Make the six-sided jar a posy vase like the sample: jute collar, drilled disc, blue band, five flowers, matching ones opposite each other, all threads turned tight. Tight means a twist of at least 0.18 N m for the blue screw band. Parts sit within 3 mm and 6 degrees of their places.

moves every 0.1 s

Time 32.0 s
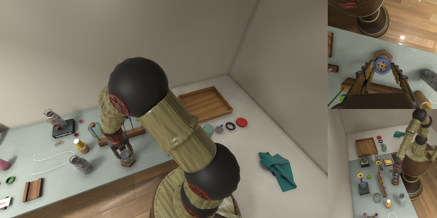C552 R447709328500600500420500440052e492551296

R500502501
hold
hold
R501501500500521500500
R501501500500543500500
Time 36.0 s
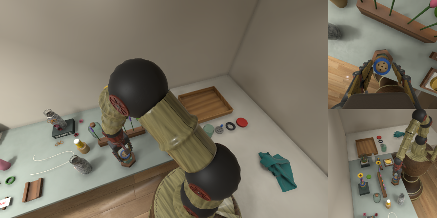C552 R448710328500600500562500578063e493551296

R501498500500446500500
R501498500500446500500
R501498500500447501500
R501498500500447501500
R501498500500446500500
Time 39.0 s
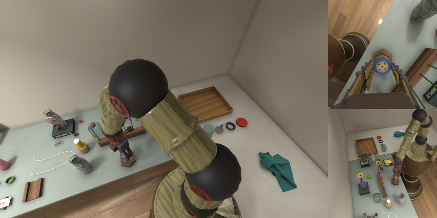C552 R448710328500600500424500565053e493551296

R502499500500554500500
R502499500500554500500
R502499500500554500500
R502499500500554500500
R502499500500554500500
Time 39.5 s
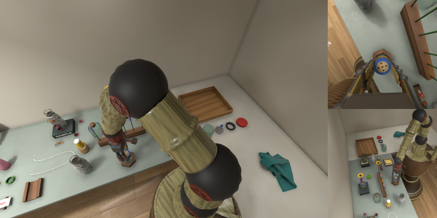C552 R448710328500600500510500600053e493552296

R502499500500554500500
R502499500500554500500
R502499500500554500500
R502499500500554500500
R502499499500553500500
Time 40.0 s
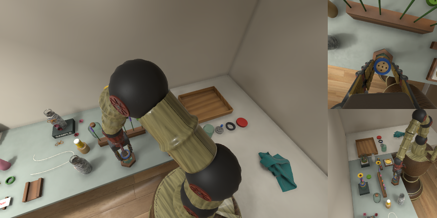C552 R448710328500600500587500548053e493552296

R502499499500553500500
R502499499500554500500
R501499499500554500500
R501499499500550500500
R502499501501534500500
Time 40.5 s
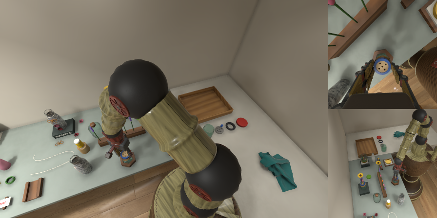C552 R448711328500600500592500462053e493552296

R502498500500515500510
R502498500500503500509
hold
hold
hold
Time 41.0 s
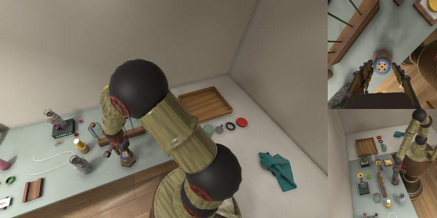C552 R448711327500600500590500456062e493552296

hold
hold
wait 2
R501498500500500500486
hold
hold
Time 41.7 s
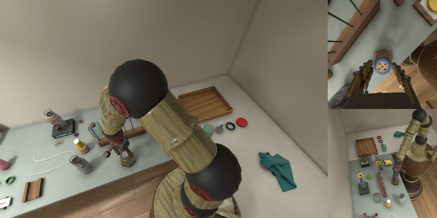C552 R448710328500600500590500456062e493552296

hold
hold
hold
R502499499500500500491
hold
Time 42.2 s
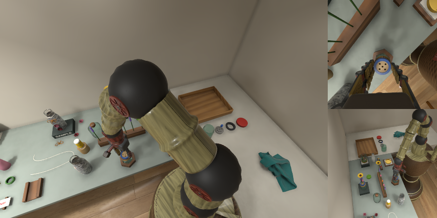C552 R448710327500600500590500456053e493552296

R502499499500502500500
R502499499500513500500
R502499500500525500500
R503499500500532500500
R503499500500532500500
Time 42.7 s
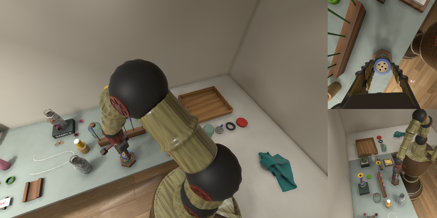C552 R448710327500600500571500429053e493552296

R502499499500521500500
hold
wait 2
R503499500500502500510
hold
hold
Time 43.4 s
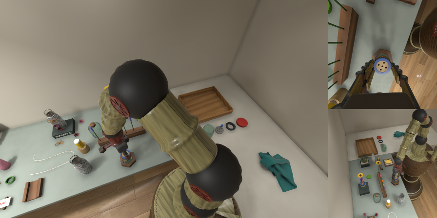C552 R448710327500600500562500422053e493552296

hold
hold
hold
R501498500500500500500
R501498500
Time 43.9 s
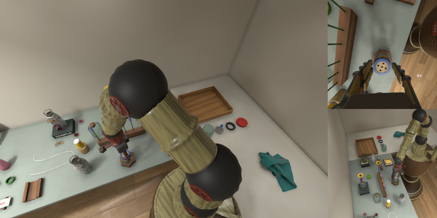C552 R448711327500600500561500421063e493552296

hold
hold
R501487500500495500469
R499476501500488500500
R493469507500472500500
R487471512500457500500
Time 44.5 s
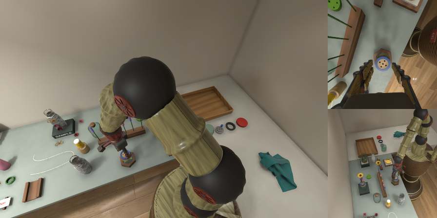C552 R447703329500600500575500434058e496548293

R482473517500450500500
R480476519500449500500
R478477520500448500500
R478478520500447500500
R478479520500448500500
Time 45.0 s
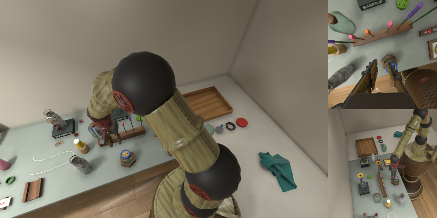C552 R436691338500600500598500520032e495547295

R478479521500448500500
R478481521500448500500
R477482522500448501500
R476485522500448501500
R475487523501448501500
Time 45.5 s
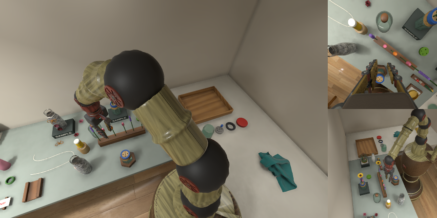C552 R423682349500600499543500590032e490549299

R475493522501448501500
R477498521501451501500
R483506516501461500500
R490511510501472500500
R496511504500485501500
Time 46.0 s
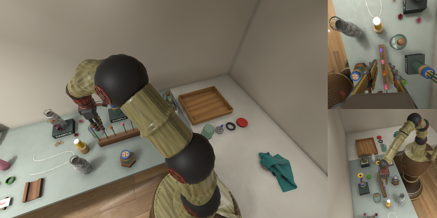C552 R412684358501600500469500595032e482555305

R500508501
R502504500
R502502499
hold
hold
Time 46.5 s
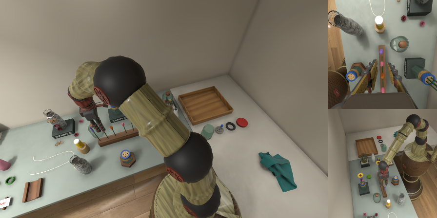C552 R412687358500600500464500593032e481557307

hold
R504509499
R506520499
R506526499
R502521500
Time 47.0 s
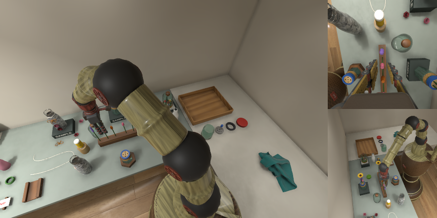C552 R413695358500600500465500594032e479559308

R501511499
hold
R502498499
R502498500500500500478
R502499500
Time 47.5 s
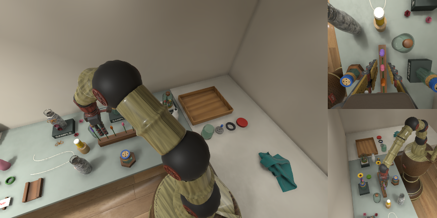C552 R413697358500600500465500593032e478561309

hold
Re495499503
hold
hold
hold
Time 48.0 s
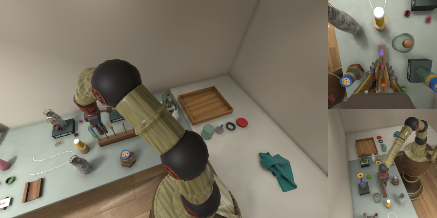C552 R413697358500600500465500593013e478560309

hold
hold
R501498500500500500497
hold
hold
hold
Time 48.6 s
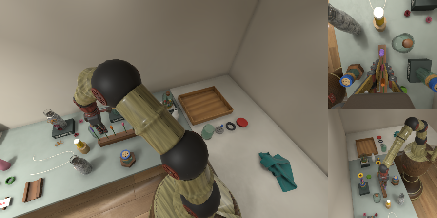C552 R413697358500600500465500593011e478561309

R502498499
hold
hold
hold
R501486500
R502471499
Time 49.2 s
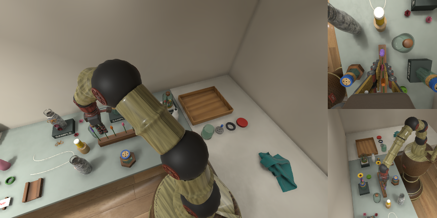C552 R413696358501600500465500593011e479560309

R503455498
R508450494
R516452485
R526459475
R533466468
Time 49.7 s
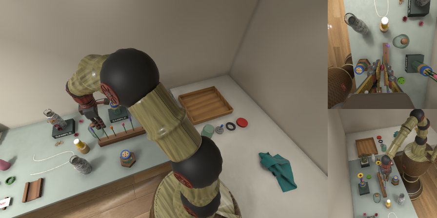C552 R419674352500600500465500594010e491548299

R535469466
R537473465
R538477464
R539486463
R537494464
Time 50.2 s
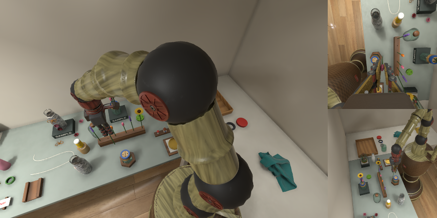C552 R437662335499600501465499594010e511537283

R528506473
R517513485
R507515494
R502510499
R501505500
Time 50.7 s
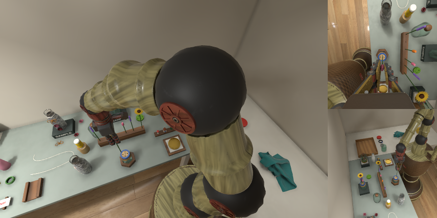C552 R444667327500600500465500594010e515536280

R503501499
hold
hold
R501499500
hold
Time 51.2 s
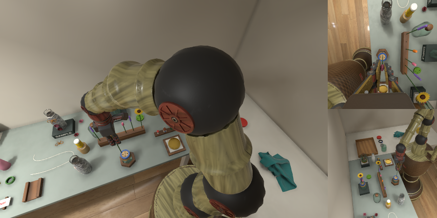C552 R445668327500600500465500594010e515536280

hold
hold
hold
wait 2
R503505500
R505511500
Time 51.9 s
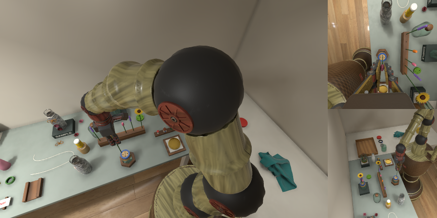C552 R445669327500600500465500594010e514537280

R505513500
R503510500
R502508499
R501507499
R501504499
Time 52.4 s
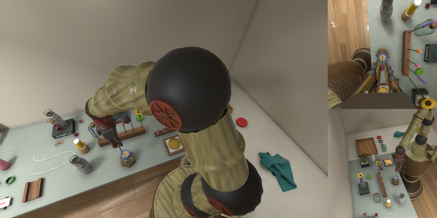C552 R445675327500600500465500594010e512538282

hold
hold
hold
R501508500
R501519501
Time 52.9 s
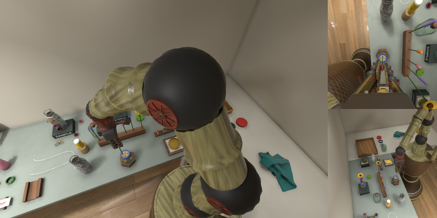C552 R445678327500600500465500593010e511538283

R501530500
R500534500500500499500
R500533500
R501528500
R501520500
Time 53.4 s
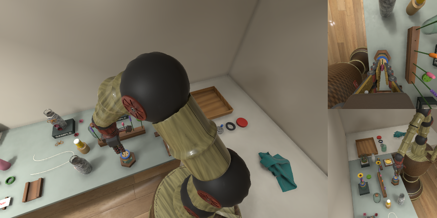C552 R445694327502600499464501593010e501544289

R502513499501500500515
R502506499
hold
hold
R501498500
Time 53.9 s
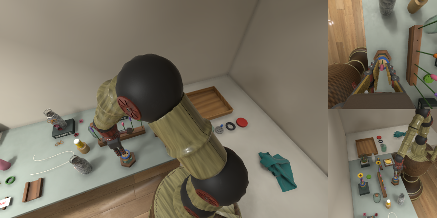C552 R445697327502600500464500593025e498546291

hold
hold
hold
R501486500500500501500
R501472502500500502507
R500461512
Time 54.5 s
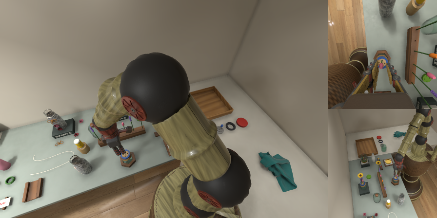C552 R445692327501600500464500593025e502543288

R500460524
R498468540
R496478550
R496487555
R497493556
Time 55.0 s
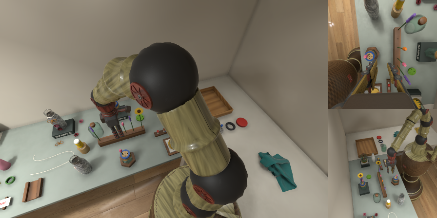C552 R443678348500600500465500593032e504542294

R498500553
R498508549
R498515536
R499518521
R501515508
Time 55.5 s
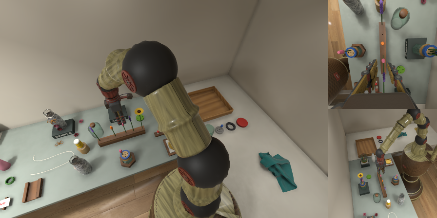C552 R441683368501600499465501593032e497549307

R502510501
R502505499
hold
R501500500
hold
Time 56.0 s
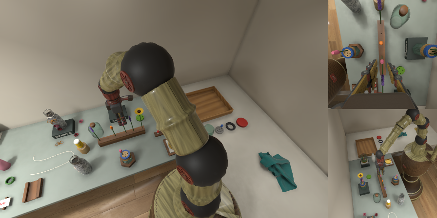C552 R441686369500600500465500593032e496551308

hold
hold
R500509499
R498520498
R499526498
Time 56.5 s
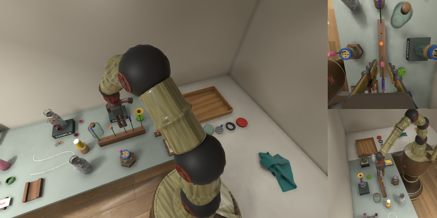C552 R440692369501600500465500593032e494553310

R500522500
R502512500
hold
hold
R501498499500500501477
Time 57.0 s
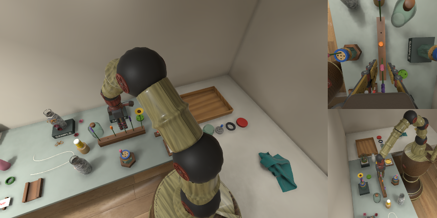C552 R440697369500600500464500593032e492555312

R501499500
hold
hold
hold
hold
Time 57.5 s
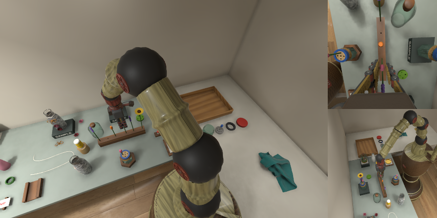C552 R440697369500600500465500593016e492555312

hold
hold
hold
hold
hold
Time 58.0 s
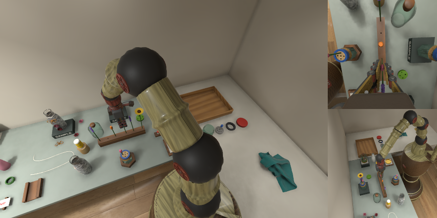C552 R440697369500600500464500593010e492555312

R501485499
R502471499
R504456498500499500500
R509451494500498500500
R518453485500496500500
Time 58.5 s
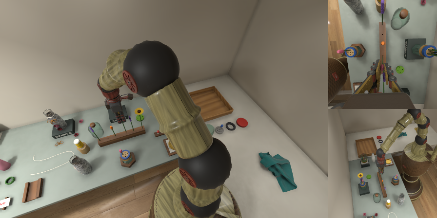C552 R442680367499600501463499593010e498548305

R527460473500495500500
R528466463499494500500
R524468458499494500500
R517473453499494499500
R510478450500494499500
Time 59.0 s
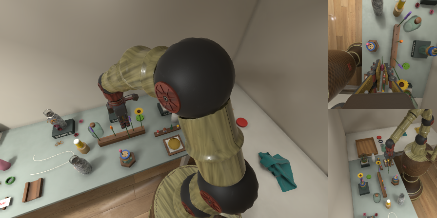C552 R453664347499600501453499588010e514537287

R502486449499494499500
R496495451499494500500
R493506463499495500500
R493513477499497500500
R496514490
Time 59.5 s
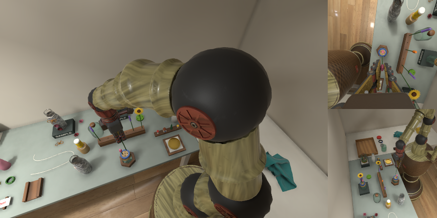C552 R451665329500600501446499584010e520535277

R499510497
R502505499
R503502499
hold
hold
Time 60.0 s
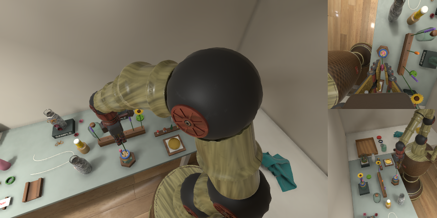C552 R451668328500600500447500584010e519536278

hold
hold
R501498500
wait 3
R502505501
R502511502
R502513502
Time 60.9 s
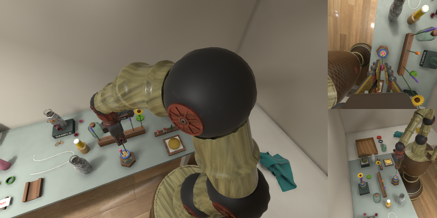C552 R451670329500600500447500584010e517537279

R501510501
R501508500
R502507499
Re492499506
hold
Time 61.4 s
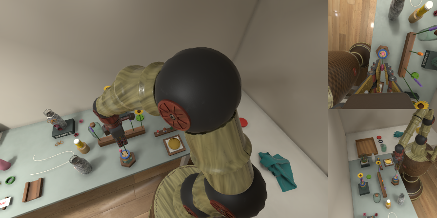C552 R451675329500600500446500584010e515537281

hold
hold
R501509499
R501520499
R501530499
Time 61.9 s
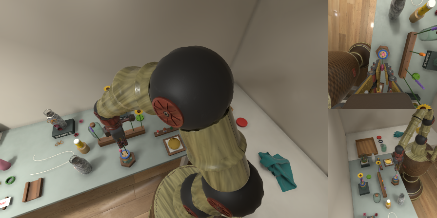C552 R450679329500600500446500584010e512538283

R500533500501500500500
R501533499
R502528499
R502520499
R502513499500500500515
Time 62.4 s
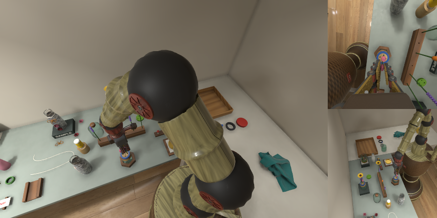C552 R451695329500600501446499584010e503544289

R501506500
hold
hold
hold
hold
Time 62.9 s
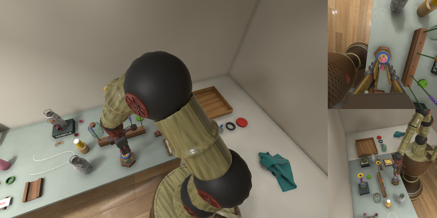C552 R451697329500600501446500584021e502544290

hold
hold
R502485499
R500471500
R490460506499502501503
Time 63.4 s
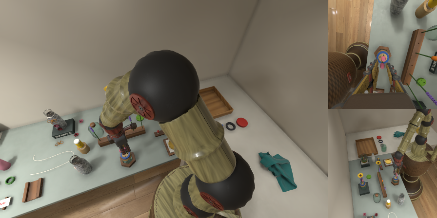C552 R451692328500600501446499584025e505542288

R478459512499504501500
R465463520499505500500
R457470523500505499500
R454475525500505500500
R453477525500505500500
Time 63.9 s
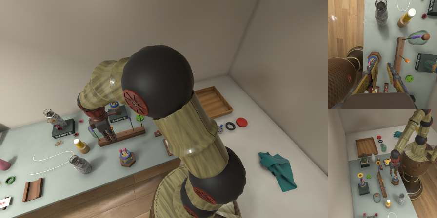C552 R432675338500600500453500588028e501542290

R454479525500505501500
R453483525500505501500
R453490526500505501500
R455497525500505501500
R466507519500504501500
